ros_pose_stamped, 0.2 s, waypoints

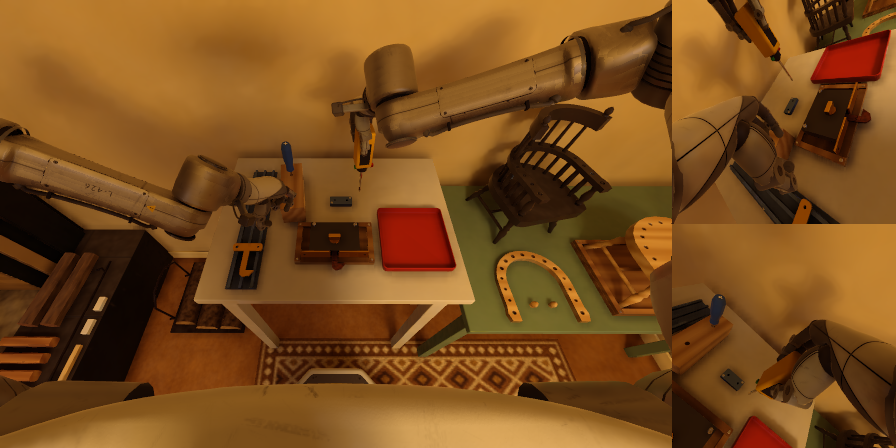R 659 -59 264, 0 -4 -100, 99 16 -1, 36, tips 14 23 134, 24 75 135, 7 75 135, -11 75 131. L 519 144 149, 0 0 -100, -78 62 0, 27, tips 15 -20 123, 17 -79 124, 7 -47 80, -10 -43 71. Base. Head 0 55. Camera 130 1 680, 57 0 -82, 0 -100 0
right_pose: {position: {x: 0.6593, y: -0.0593, z: 0.2645}, orientation: {x: 0.646, y: 0.763, z: -0.016, w: 0.015}}
right_gripper: {position: 0.0359}
right_thumb: {thumb_x: 0.0141, thumb_y: 0.0230, thumb_z: 0.1338}
right_index: {index_x: 0.0244, index_y: 0.0749, index_z: 0.1354}
right_middle: {middle_x: 0.0066, middle_y: 0.0752, middle_z: 0.1354}
right_ring: {ring_x: -0.0112, ring_y: 0.0751, ring_z: 0.1311}
left_pose: {position: {x: 0.5195, y: 0.1443, z: 0.1487}, orientation: {x: -0.434, y: 0.901, z: -0.001, w: 0.001}}
left_gripper: {position: 0.0267}
left_thumb: {thumb_x: 0.0147, thumb_y: -0.0203, thumb_z: 0.1227}
left_index: {index_x: 0.0166, index_y: -0.0794, index_z: 0.1239}
left_middle: {middle_x: 0.0066, middle_y: -0.0470, middle_z: 0.0799}
left_ring: {ring_x: -0.0103, ring_y: -0.0434, ring_z: 0.0715}
base: {forward: 0.0000, left: 0.0000, turn_left: 0.000}
head: {pan: 0.000, tilt: 0.959}

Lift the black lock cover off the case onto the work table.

right_pose: {position: {x: 0.6767, y: -0.1038, z: 0.2601}, orientation: {x: 0.584, y: 0.811, z: -0.015, w: 0.015}}
right_gripper: {position: 0.0207}
right_thumb: {thumb_x: 0.0181, thumb_y: 0.0620, thumb_z: 0.1205}
right_index: {index_x: 0.0224, index_y: 0.0528, index_z: 0.1282}
right_middle: {middle_x: 0.0065, middle_y: 0.0628, middle_z: 0.1310}
right_ring: {ring_x: -0.0108, ring_y: 0.0699, ring_z: 0.1300}
left_pose: {position: {x: 0.5196, y: 0.1267, z: 0.1424}, orientation: {x: -0.473, y: 0.881, z: -0.001, w: 0.000}}
left_gripper: {position: 0.0176}
left_thumb: {thumb_x: 0.0160, thumb_y: -0.0262, thumb_z: 0.1224}
left_index: {index_x: 0.0177, index_y: -0.0734, index_z: 0.1239}
left_middle: {middle_x: 0.0066, middle_y: -0.0469, middle_z: 0.0798}
left_ring: {ring_x: -0.0103, ring_y: -0.0434, ring_z: 0.0714}
base: {forward: 0.0000, left: -0.0001, turn_left: 0.000}
